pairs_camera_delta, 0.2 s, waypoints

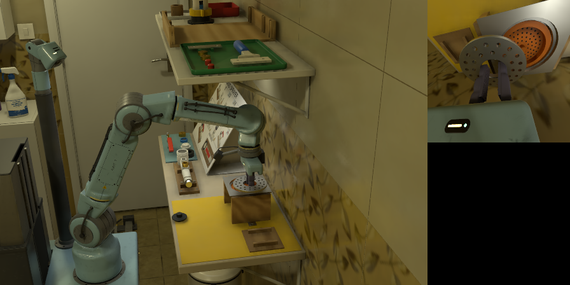R 107 115 1533, 3 92 39, -17 -38 91, 17. Camera 839, -3 -92 -39

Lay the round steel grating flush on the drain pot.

position x=-5 y=-17 z=+37 rotation rx=+0.0 ry=-0.1 rz=+0.1 grip=+3
